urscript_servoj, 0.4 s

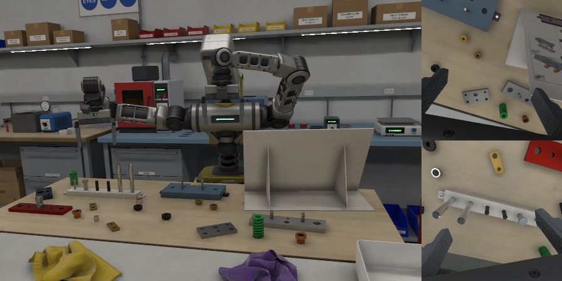R joints 141 80 -116 97 -79 113 -3, 357 -456 221, 0 0 -100, 34 -94 0, 110. L joints 130 12 -99 79 -51 98 -114, 404 13 298, 0 0 -100, 0 100 0, 110. Torso joints 391. Base. Camera 1616 99 467, -98 -11 -19, -10 99 -4
servoj([2.4651, 1.4048, -2.0279, 1.6884, -1.3755, 1.9758, -0.0508]) # right
rq_move(0) # right
servoj([2.2775, 0.2156, -1.7263, 1.3823, -0.8948, 1.7106, -1.9819]) # left
rq_move(0) # left
set_torso([0.391])
set_base([0.000, 0.000, 0.0000])

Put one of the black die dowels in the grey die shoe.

servoj([2.4642, 1.4022, -2.0279, 1.6893, -1.3742, 1.9756, -0.0480]) # right
servoj([2.2784, 0.2172, -1.7257, 1.3849, -0.8949, 1.7090, -1.9805]) # left
set_base([0.009, -0.001, -0.1379])
